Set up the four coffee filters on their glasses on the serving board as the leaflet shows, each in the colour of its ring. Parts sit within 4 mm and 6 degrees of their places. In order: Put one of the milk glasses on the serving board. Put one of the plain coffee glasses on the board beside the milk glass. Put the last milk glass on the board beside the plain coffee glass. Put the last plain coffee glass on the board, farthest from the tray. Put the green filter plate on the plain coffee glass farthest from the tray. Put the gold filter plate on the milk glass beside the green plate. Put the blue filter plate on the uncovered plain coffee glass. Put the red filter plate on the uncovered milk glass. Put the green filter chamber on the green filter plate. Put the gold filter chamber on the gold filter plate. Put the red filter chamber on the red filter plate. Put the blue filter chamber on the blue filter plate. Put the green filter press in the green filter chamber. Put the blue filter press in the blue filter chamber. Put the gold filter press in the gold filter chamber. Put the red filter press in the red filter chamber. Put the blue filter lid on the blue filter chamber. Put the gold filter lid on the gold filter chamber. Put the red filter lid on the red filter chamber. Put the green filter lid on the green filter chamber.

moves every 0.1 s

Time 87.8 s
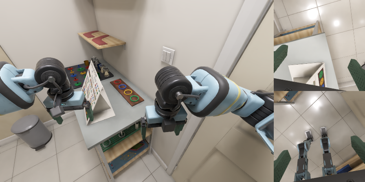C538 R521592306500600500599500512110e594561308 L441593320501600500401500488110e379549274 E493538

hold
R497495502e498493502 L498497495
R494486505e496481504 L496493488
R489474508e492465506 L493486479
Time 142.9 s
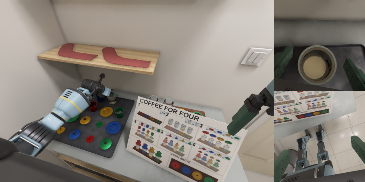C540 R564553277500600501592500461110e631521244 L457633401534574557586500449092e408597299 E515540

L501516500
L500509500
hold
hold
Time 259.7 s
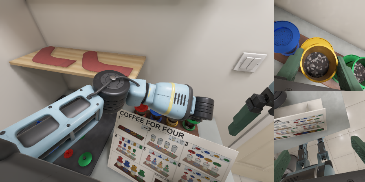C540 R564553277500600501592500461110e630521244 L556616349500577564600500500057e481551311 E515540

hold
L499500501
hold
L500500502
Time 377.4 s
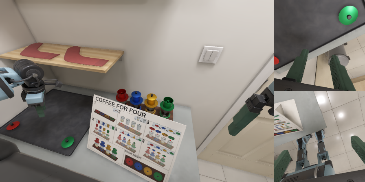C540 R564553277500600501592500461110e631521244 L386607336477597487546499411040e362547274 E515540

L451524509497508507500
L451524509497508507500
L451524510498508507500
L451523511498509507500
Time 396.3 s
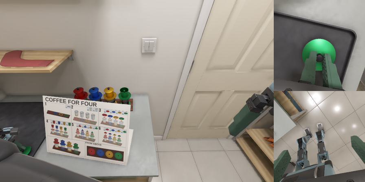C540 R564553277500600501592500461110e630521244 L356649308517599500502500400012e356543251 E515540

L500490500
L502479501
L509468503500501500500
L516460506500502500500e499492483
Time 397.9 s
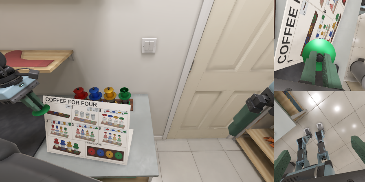C540 R564553277500600501592500461110e630521244 L403586328517599499494500400012e357542258 E515540

L539471521
L540477525
L540486530
L540494534e527508547
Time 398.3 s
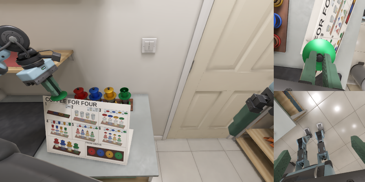C540 R564553277500600501592500461110e630521244 L420577340517599499494500400012e365548280 E515540

L539502536
L538507537501499500500
L537514536
L536517536
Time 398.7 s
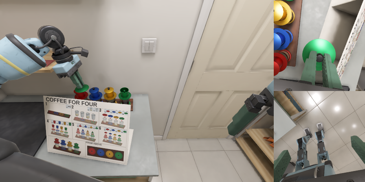C540 R564553277500600501592500461110e631521244 L436580354517599499494500400012e380552299 E515540

L535521534500499500500
L535524533
L534526532501499499500
L534528531501498500500
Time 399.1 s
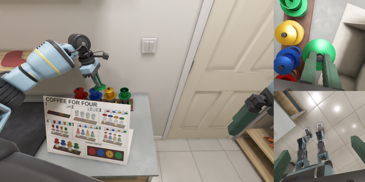C540 R564553277500600501592500461110e630521244 L453591371517598498496499400012e396556311 E515540

L535529531501497500500
L535529529501497500500
L534529528501497500500
L532528525501497500500
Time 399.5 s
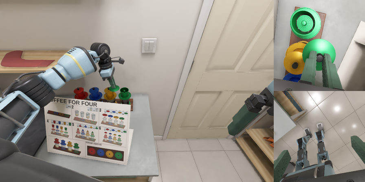C540 R564553277500600501592500461110e630521244 L469604383517599499501499400012e415559319 E515540

L526524520
L517517514501499500500
L507509507501499500500
hold
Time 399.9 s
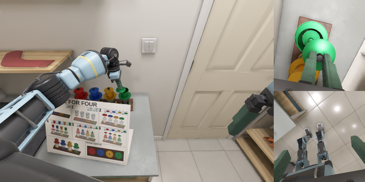C540 R564553277500600501592500461110e630521244 L475609388517599500502500400012e427560321 E515540

hold
hold
L505502506
L510503511
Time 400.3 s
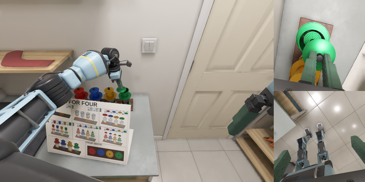C540 R564553277500600501592500461110e631521244 L477610390517598500502500400012e429560321 E515540

L511504512
L509505511
L505507507
L501508503
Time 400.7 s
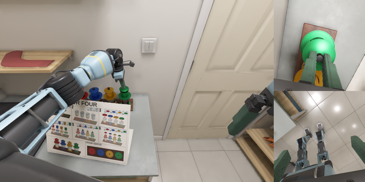C540 R564553277500600501592500461110e630521244 L480612393517599500502500400012e440558322 E515540

L499508501
L500507500
L501505500
hold
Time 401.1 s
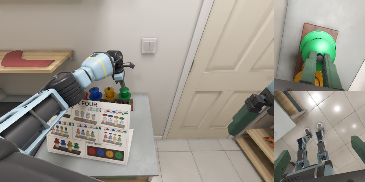C540 R564553277500600501592500461110e631521245 L480615394517599501502500400012e441559322 E515540

hold
hold
L499501500500500500516
hold
hold
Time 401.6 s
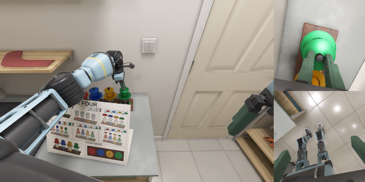C540 R564553277500600501592500461110e631521244 L480615394517599501502500400026e440559322 E515540

hold
L500500499
hold
hold
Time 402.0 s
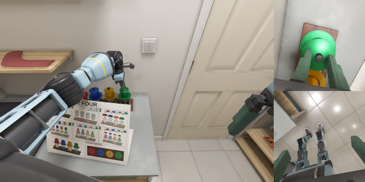C540 R564553277500600501592500461110e631521244 L480615393517599501502500400028e440559322 E515540

hold
L500493500
L500485500500500500532
L496475498
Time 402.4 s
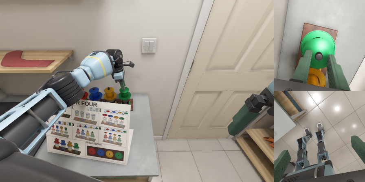C540 R564553277500600501592500461110e631521244 L480612393517599501502500400033e439558322 E515540

L491468495
L485463492
L482462489
L481462487
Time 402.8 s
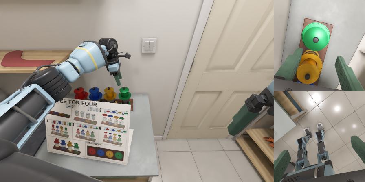C540 R564553277500600501592500461110e631521244 L475599391517599501502501400060e428553322 E515540

L482466487
L485474490
L490484493
L495493497
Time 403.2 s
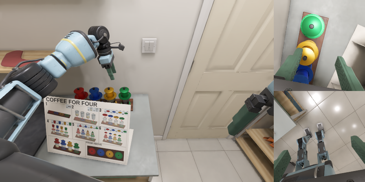C540 R564553277500600501592500461110e631521244 L467585385517599501502500400060e419549321 E515540

hold
L501500500
hold
hold
